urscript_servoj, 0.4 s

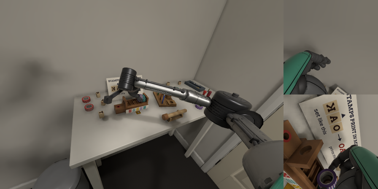R joints 92 45 -76 107 32 -100 37, 601 -240 68, 2 -60 -80, 100 3 1, 22, tips 15 21 124, 15 72 125, 6 45 63, -10 43 56, -22 42 51. L joints 110 51 -41 134 64 -93 139, 455 80 413, 54 -78 -32, -80 -60 9, 96, tips 15 12 123, 21 -106 124, 4 -106 125, -13 -107 122, -28 -104 102. Torso joints 149. Base. Head -25 21. Camera 198 -39 385, 73 -40 -55, -41 -91 11
servoj([1.6084, 0.7790, -1.3256, 1.8595, 0.5515, -1.7512, 0.6525]) # right
rq_move(195) # right
set_thumb([0.015, 0.021, 0.124]) # right
set_index([0.015, 0.072, 0.125]) # right
set_middle([0.006, 0.045, 0.063]) # right
set_ring([-0.010, 0.043, 0.056]) # right
set_little([-0.022, 0.042, 0.051]) # right
servoj([1.9206, 0.8972, -0.7109, 2.3338, 1.1250, -1.6210, 2.4332]) # left
rq_move(0) # left
set_thumb([0.015, 0.012, 0.123]) # left
set_index([0.021, -0.106, 0.124]) # left
set_middle([0.004, -0.106, 0.125]) # left
set_ring([-0.013, -0.107, 0.122]) # left
set_little([-0.028, -0.104, 0.102]) # left
set_torso([0.149])
set_base([0.000, 0.000, 0.0000])
set_head([-0.4359, 0.3582])

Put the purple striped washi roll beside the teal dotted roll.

servoj([1.6231, 0.7370, -1.3995, 1.8384, 0.4882, -1.7886, 0.6448]) # right
rq_move(236) # right
set_thumb([0.016, 0.033, 0.122]) # right
set_index([0.016, 0.061, 0.123]) # right
set_ring([-0.010, 0.042, 0.056]) # right
set_little([-0.021, 0.042, 0.051]) # right
servoj([1.9162, 0.8999, -0.7114, 2.3359, 1.1236, -1.6180, 2.4335]) # left
set_base([0.000, 0.000, -0.0004])
set_head([-0.4381, 0.3572])
